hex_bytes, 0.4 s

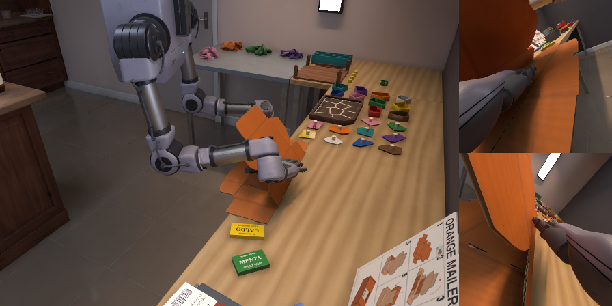R 181 702 954, 14 96 24, 48 -28 83, 31, tips 61 102 74, 30 143 97, 5 154 102, -20 144 97, -44 120 88. L 151 774 1190, -5 93 -36, -18 35 92, 30, tips 55 -104 75, 30 -144 97, 5 -154 102, -20 -146 97, -44 -122 85. Base. Camera 1551, 0 51 86, 100 0 0

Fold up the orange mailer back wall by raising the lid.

3CE8477A77D8806800AE17C18198008008008008008008008008008007FA8247DF8177CE72C80E7ED817B588008008008008008008008008008008008007FF80B811800800800
